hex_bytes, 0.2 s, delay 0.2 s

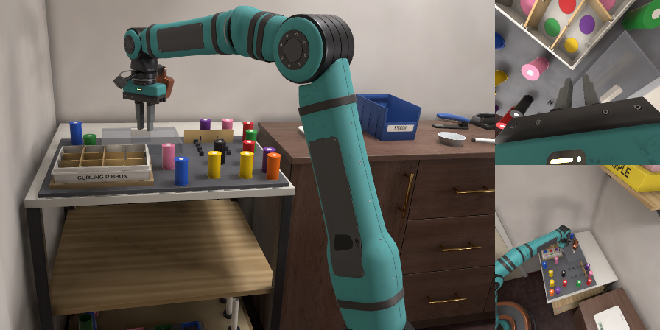R -266 370 1242, 0 100 0, -93 0 37, 20. Camera 481, 2 35 93, 100 -6 0

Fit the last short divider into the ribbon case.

6A67F980C8018009E0D15
